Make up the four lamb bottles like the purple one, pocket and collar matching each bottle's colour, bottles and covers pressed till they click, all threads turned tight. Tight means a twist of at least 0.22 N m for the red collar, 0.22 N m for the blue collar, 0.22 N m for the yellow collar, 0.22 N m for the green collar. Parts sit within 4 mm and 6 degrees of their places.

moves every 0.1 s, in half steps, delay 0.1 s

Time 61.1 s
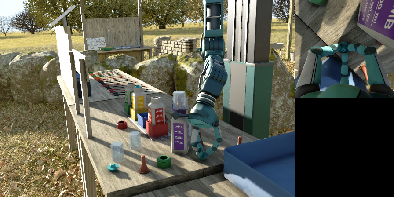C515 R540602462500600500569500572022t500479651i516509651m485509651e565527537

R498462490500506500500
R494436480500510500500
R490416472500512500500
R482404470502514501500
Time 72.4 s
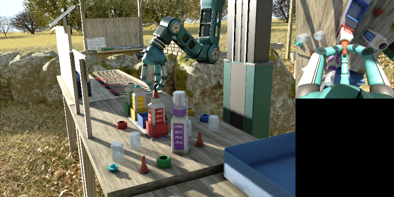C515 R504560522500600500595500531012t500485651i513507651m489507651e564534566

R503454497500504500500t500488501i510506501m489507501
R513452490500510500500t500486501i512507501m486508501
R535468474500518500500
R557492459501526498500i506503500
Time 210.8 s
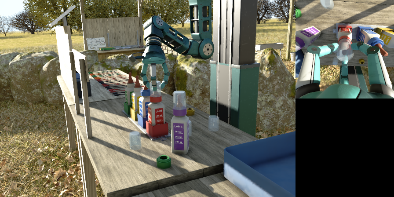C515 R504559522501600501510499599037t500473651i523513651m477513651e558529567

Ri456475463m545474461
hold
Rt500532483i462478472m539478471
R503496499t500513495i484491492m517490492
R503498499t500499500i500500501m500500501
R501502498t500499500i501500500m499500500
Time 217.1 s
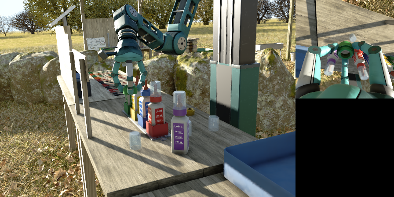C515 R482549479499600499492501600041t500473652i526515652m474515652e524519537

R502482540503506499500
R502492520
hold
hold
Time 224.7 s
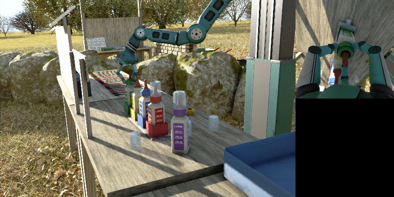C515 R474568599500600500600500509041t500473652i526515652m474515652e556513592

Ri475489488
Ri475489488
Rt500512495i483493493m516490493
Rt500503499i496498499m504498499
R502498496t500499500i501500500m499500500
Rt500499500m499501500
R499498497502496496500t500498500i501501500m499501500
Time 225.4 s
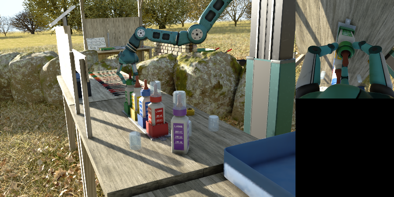C515 R474568599500600500600500506043t500472652i527516652m474515652e557514591

R499498497502478486500t500498500i501501500m498501500
R499498497505456478500t500493500i504503500m495503500
R498498499508426477500t500493500i505503500m496502500
R498500499510402478500i504502500m497502500
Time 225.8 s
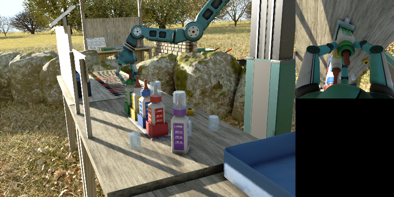C515 R474568598508600503597491523050t500468652i531518652m471517652e551509592

R500500500513392480500i501500500
R501498498515392485500i499499500
R503498497510392493500
R505498498503392497500
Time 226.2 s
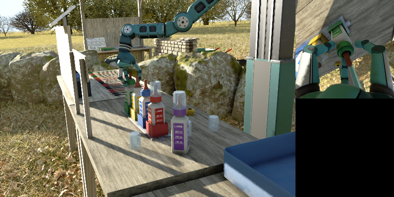C515 R474568599514596523551473582058t500463652i534519652m468518652e540498593

R504500500500392500500
R502500501500392500500
R503500503500392500500
R501498503501392498500
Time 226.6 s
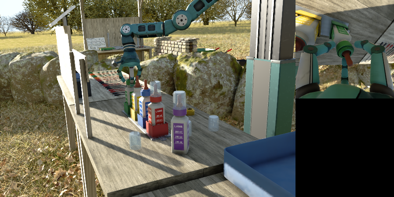C515 R474568599492596527474472592058t500463652i533519652m468518652e539497592

R503500503501392498500
R502500501501392498500
R501500503501392498500
R499498502498392499500
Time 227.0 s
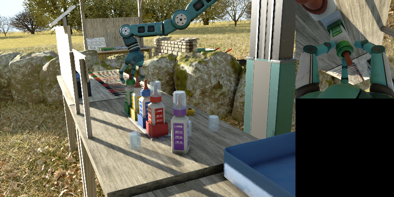C515 R474568599475596513415472544058t500463652i533519652m468518652e538496592

R501500503498392499500
R501500503501392498500
R499500502503392499500
R497500501500392500500
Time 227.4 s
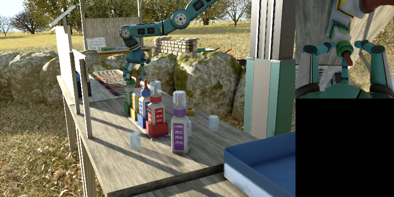C515 R474568600474596491410472467058t500463652i533519652m468518652e538496592

R497500501500392500500
R497500501500392500500
R496500498500392500500
R496500500500392500500
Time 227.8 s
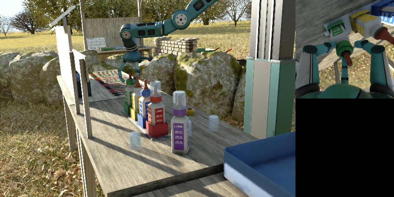C515 R474568599489596474463472411058t500463652i533519652m468518652e539496592

R496500498502392501500
R496500498502394501500
R497500497500394500500
R499500497500392500500
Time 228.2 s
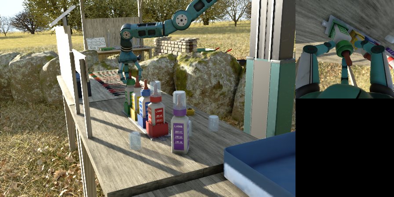C515 R474568599512596475540473413058t500463652i533519652m468518652e539497592

R499500497500392500500
R498500499500406500500
R499500502500448500500
R500500500500484500500
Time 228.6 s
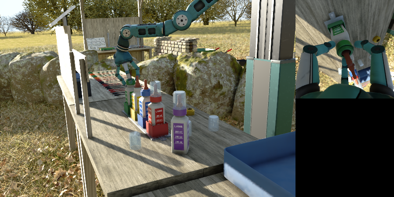C515 R474567599526596491590472466058t500463652i533519652m468518652e539497592

hold
hold
R502500501500498500500t500504500i497498500m503498500
R502500501500496500500t500509500i492495500m508496500
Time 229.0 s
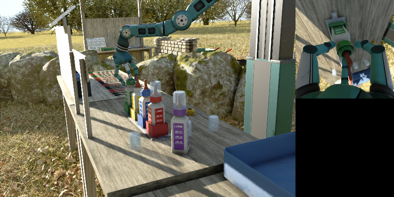C515 R473567599527596493592472473058t500463652i533519652m468518652e539497592

R502500501500496500500t500502500i497498500m502499500
R500500500500500500500t500508498i489494497m510494497
R502500501500524500500t500514494i482490492m517490492
R502500501500552500500t500519492i477487488m523487489
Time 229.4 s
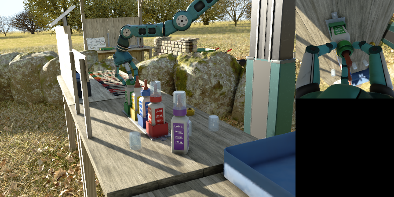C515 R474568599527596493593472475046t500468652i527516652m473516652e540498592

R502500501500582500500t500518493i478487489
R504500502500604500500
R504500502500614500500i479488490
R504500500500616500500
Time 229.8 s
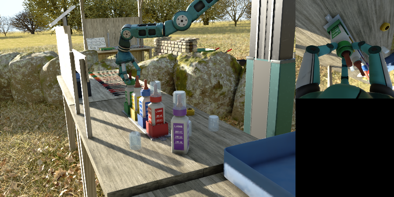C515 R474568599518596480564473428043t500470651i526515651m475515651e540498592

R504500500500616500500
R505500498500616500500
R505500498498616499500
R503500497498616499500
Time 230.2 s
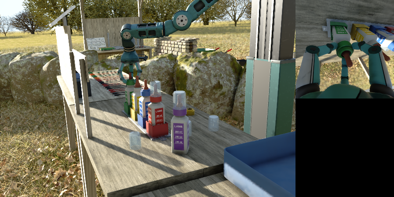C515 R474568600495596473486473405043t500470651i525515651m475515651e539497592

R502500495498614499500
R502500495500616500500
R501500494500616500500
R501500494499616502500
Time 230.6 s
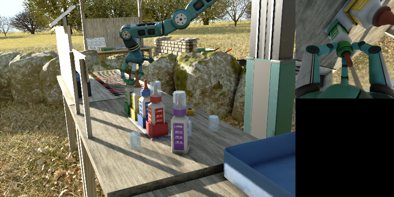C515 R474568599476596487417473451043t500470651i525515651m475515651e538496592

R500500496499616502500
R498500495499614502500
R498500495499616502500
R495500496499616502500
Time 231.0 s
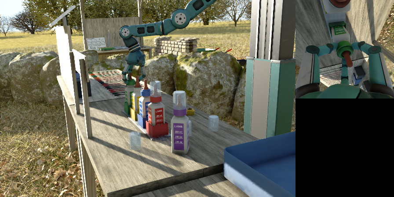C515 R474568599474596510409472532043t500470651i525515651m474515651e538495592

R495500496499616502500
R495500498499616502500
R495500498499614502500
R496500500501616503500
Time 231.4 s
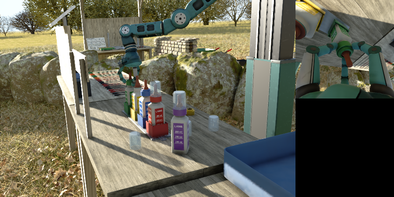C515 R474568599491596526467472590043t500470651i525515651m474515651e538495592

R496500500501614503500
R496500500501614503500
R497500503502616501500
R497500503500616500500
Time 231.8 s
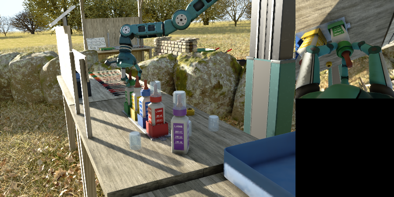C515 R474568599511596525539472588043t500470651i525515651m474515651e539497592

R498500504500616500500
R498500504502606501500
R499500502502566501500
R498500499502522501500
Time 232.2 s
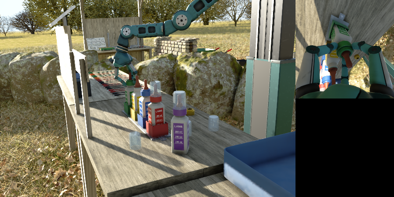C515 R474568599527596505594472518043t500470651i525515651m474515651e539497592

hold
hold
R501500498500502500500t500513496i484491494m516490493
R501500498501504498500t500504499i494497498m506496498
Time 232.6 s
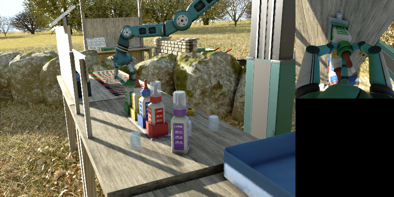C515 R474568599527596503596473508042t500470651i525515651m474515651e540498592

R500500500501504498500t500499500i501500500m499500500
R500500500500500500500t500499500m499501500
R501500498500476500500t500498500i501501500m499501500
R502500496501448498500t500498500i501501500m499501500
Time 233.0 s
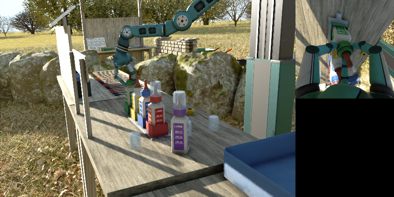C515 R474568599527596502596473506047t500468652i527516652m473516652e540498592

R502500496499418497500t500497500i502501500m498501500
R502500496499396497500t500498500
R503500497500386500500
R503500497500386500500t500499500i502501500m498501500
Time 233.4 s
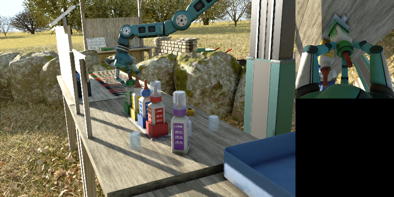C515 R474568599523596517577472557051t500465652i529517652m471517652e539497592

R504500500500384500500t500498500i502501500m498501500
R503498499498384499500i502501501m498501501
R504500500499386497500t500499501m498501501
R504500502500386500500i501501500
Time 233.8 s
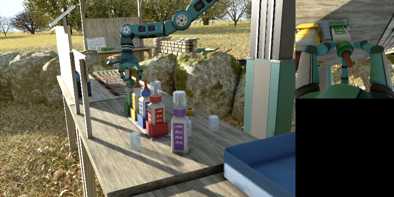C515 R474568599501596528504472596055t500463652i531518652m469518652e539497592

R501498503500384500500
R503498503501384498500
R503498503501384498500
R502502501501384498500
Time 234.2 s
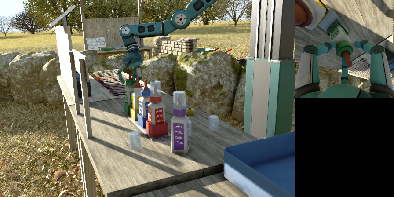C515 R474568599479596519429472565057t500463653i532518652m468518653e538496592

R499500502500386500500
R499500502500384500500
R501500503501384498500
R499500502501386498500
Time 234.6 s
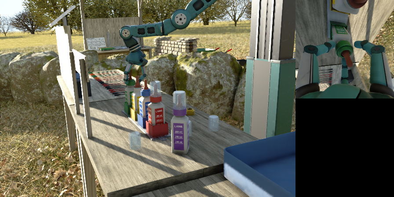C515 R474568599472596496405472487057t500463653i532518652m468518653e538496592

R497500503500384500500
R497500501500384500500
R497500501501386498500
R496500498503384499500
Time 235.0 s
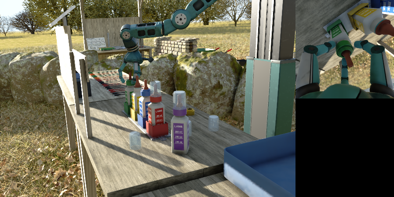C515 R474568600485596476450472418057t500463653i532518652m468518653e538496592

R496500498500384500500
R496500498500384500500
R496500498500386500500
R497500497500384500500
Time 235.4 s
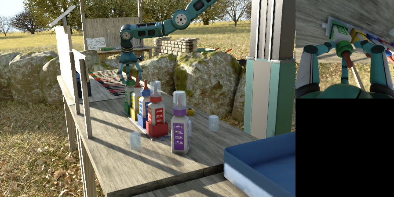C515 R474568599509596474531472409057t500463653i532518652m468518653e538496592

R499500497500384500500
R498500499499394502500
R498500499499434502500
hold
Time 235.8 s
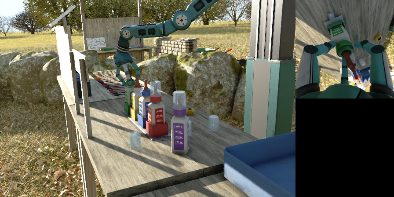C515 R474568599526596490589472464057t500463653i532518652m468518653e539497592

hold
R502500501500500500500
hold
hold
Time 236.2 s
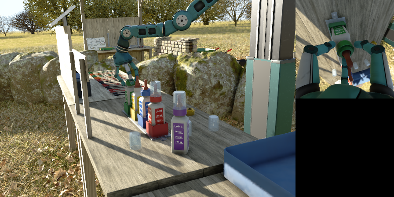C515 R473568599526596492592473473057t500463653i532518652m468518653e539497592

R500500500500498500500t500504500i498499500m503498500
R500500500500496500500t500506500i493496500m508496500
R500500500500496500500t500506500i491495500m505497500
R500500500500500500500t500506500i496498500m505497500
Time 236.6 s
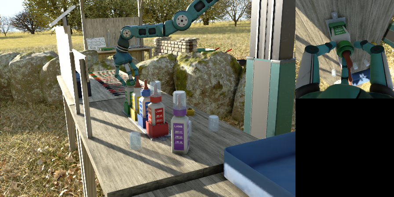C515 R474568599526596493593473475051t500467653i530517652m471517653e540497592

R502500501500524500500t500504499i497498499m504498499
R502500501500552500500t500511496i487493495m514492495
R504500502500582500500t500518492i478487490m522487489
R505500502500604500500t500521491i476486488m524486487
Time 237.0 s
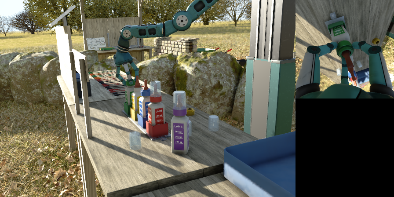C515 R474568599524596488587473458044t500469653i527516652m474515653e540498592

R505500502500614500500
R506498501501616498500m523487488
R506498501501614498500
R505500498500616500500
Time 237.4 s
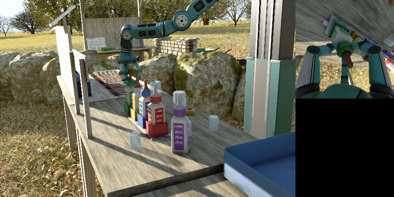C515 R474569600507596474527473408042t500470652i526515652m475514652e539497592

R506498496500616500500
R506498496498614499500
R504500495497616501500
R503500493499616502500
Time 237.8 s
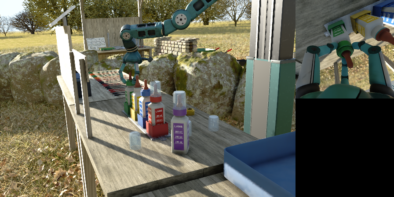C515 R474569600484596478446473420042t500470652i526515652m475514652e538496592

R503498493500614500500
R501498494497614501500
R499500493497616501500
R499500493499616502500
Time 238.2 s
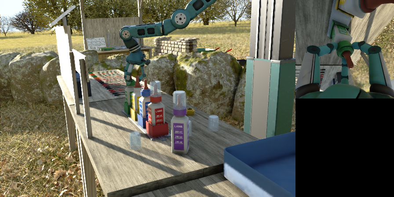C515 R474569599473596498404473490042t500470652i526515652m475514652e538495592

R496500494499614502500
R496500494499614502500
R493500495499616502500
R493500497499616502500
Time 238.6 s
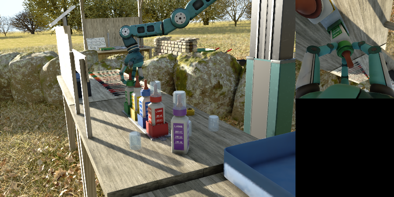C515 R475569599481596520431472567042t500470652i526515652m475514652e538495592

R495500498501616503500
R494500499501614503500
R493500501501614503500
R495500502501616503500
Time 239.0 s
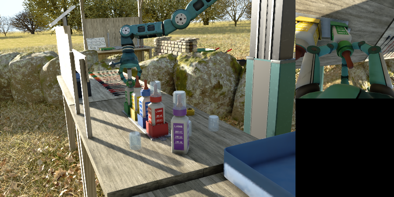C515 R474569599503596528508472596042t500470652i526515652m475514652e538496592

R495500502502616501500
R496500505500616500500
R496500505502616501500
R498500504502608501500
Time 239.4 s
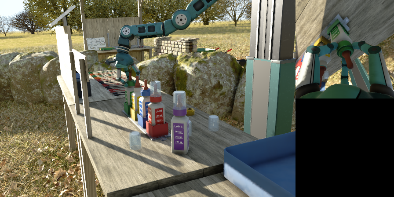C515 R474569599523596515579472554042t500470652i526515652m475514652e539496593

R499500502502566501500
R500498500502522501500
R500498500
hold
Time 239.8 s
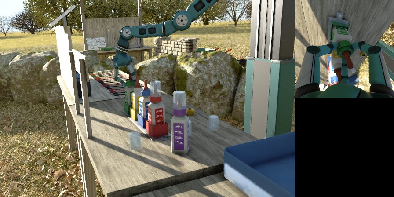C515 R474569599527596503596473508042t500470652i526515652m475514652e540498592

Rt500514495i482489492m518490492
R500498500500502500500t500505499i494496498m506496498
R500500500500504500500t500499500i501500500m499500500
R500500500501506498500t500499500
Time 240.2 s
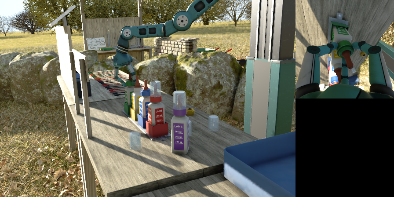C515 R474569599527596503596473507044t500469652i527516652m475515652e540498592

R500500500501500498500t500498500i501501500m499501500
R500500500498476499500t500498500i502501500m499501500
R501500498498448499500t500495500i504502500m495503500
R503500497501418498500i504502500m494503500
